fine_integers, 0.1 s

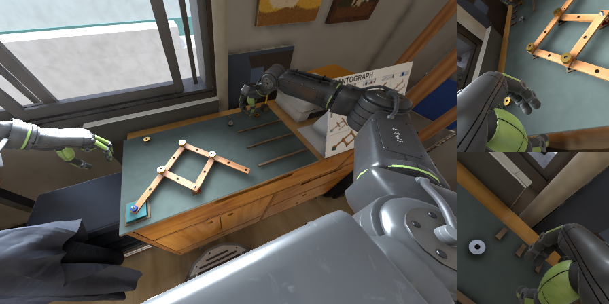R 619 -327 75, 0 0 -100, 99 15 0, 35, tips 15 22 125, 24 72 125, 6 72 125, -10 40 66, -22 39 59. L 488 243 133, 0 0 -100, -34 94 0, 36, tips 14 -22 124, 23 -73 126, 6 -72 125, -10 -40 66, -21 -39 60. Base. Head -21 51. Camera 93 -28 511, 58 -23 -78, -36 -93 0
61910,-32688,7510,-20509,-23774,-18,3487,1487,2186,12454,2380,7152,12543,648,7196,12519,-1009,3987,6624,-2159,3851,5943,48752,24328,13310,-5470,30929,-63,3568,1444,-2186,12411,2335,-7268,12556,599,-7239,12507,-988,-3988,6633,-2093,-3884,6003,0,0,0,-3724,8904

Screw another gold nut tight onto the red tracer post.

62887,-37677,6772,-18511,-25448,-55,3510,1501,2216,12458,2351,7073,12543,645,7202,12516,-1013,3978,6626,-2099,3857,5892,48778,24323,13302,-5465,30925,-62,3563,1458,-2176,12413,2332,-7274,12554,596,-7245,12504,-992,-3996,6628,-2065,-3876,6008,2,4,0,-3704,8906
